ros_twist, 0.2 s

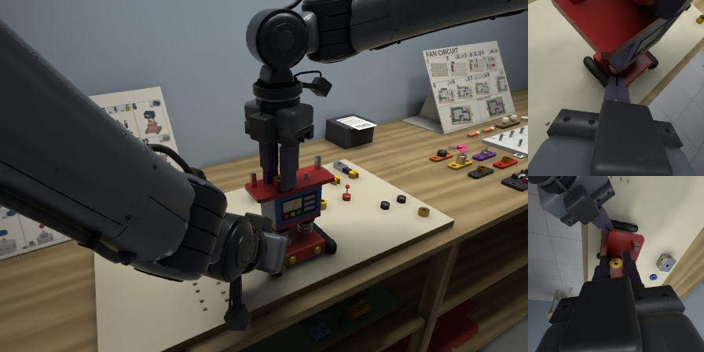R 212 55 182, 1 0 -100, 85 52 0, 27. L 179 80 66, 58 -48 -66, -64 -77 0, 3. Base. Camera -219 195 430, 85 -23 -47, -28 -96 -4

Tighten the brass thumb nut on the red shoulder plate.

right_twist: {linear: {x: 0.000, y: 0.000, z: 0.000}, angular: {x: -0.01, y: 0.00, z: 2.03}}
right_gripper: {position: 0.027}
left_twist: {linear: {x: 0.000, y: 0.000, z: 0.000}, angular: {x: 0.00, y: 0.00, z: 0.00}}
left_gripper: {position: 0.006}
cmd_vel: {linear: {x: 0.000, y: 0.000}, angular: {z: 0.00}}
